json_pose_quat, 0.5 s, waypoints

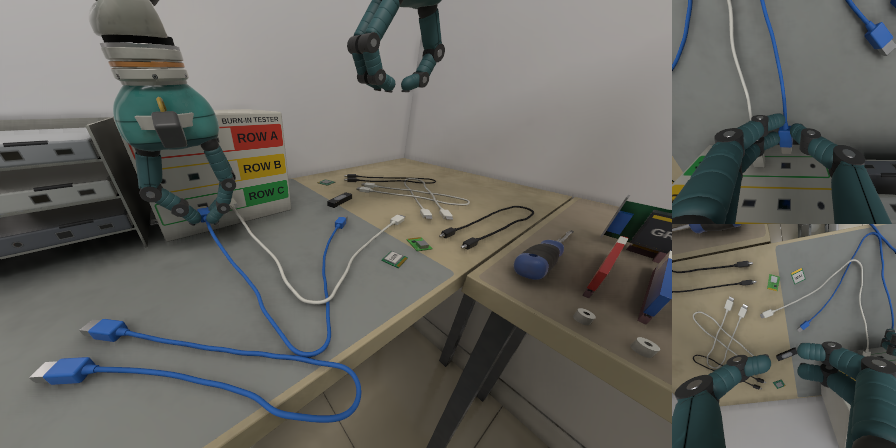R 423 -315 212, 9 -1 -100, 10 100 0, 25, tips 0 -21 130, 12 21 131, -12 21 130. L 508 -61 70, 9 -6 -99, 10 99 -5, 7, tips 0 15 146, 12 -7 147, -12 -11 147. Base. Head -34 29. Camera 179 -51 199, 72 -50 -48, -57 -82 0
{"right": {"position": [0.423, -0.315, 0.212], "rotation": [0.048, 0.049, 0.998, -0.004], "gripper": 0.025, "thumb": [0.000, -0.021, 0.130], "index": [0.012, 0.021, 0.131], "middle": [-0.012, 0.021, 0.130]}, "left": {"position": [0.508, -0.061, 0.070], "rotation": [0.048, 0.047, 0.997, -0.025], "gripper": 0.007, "thumb": [0.000, 0.015, 0.146], "index": [0.012, -0.007, 0.147], "middle": [-0.012, -0.011, 0.147]}, "base": [0.000, 0.000, 0.000], "head": [-0.601, 0.498]}

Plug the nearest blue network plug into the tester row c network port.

{"right": {"gripper": 0.026, "index": [0.012, 0.020, 0.130], "middle": [-0.012, 0.020, 0.130]}, "left": {"position": [0.518, -0.060, 0.060], "rotation": [0.049, 0.045, 0.997, -0.026], "gripper": 0.000, "thumb": [0.000, 0.005, 0.142], "index": [0.012, 0.001, 0.143], "middle": [-0.012, -0.002, 0.143]}, "head": [-0.600, 0.498]}
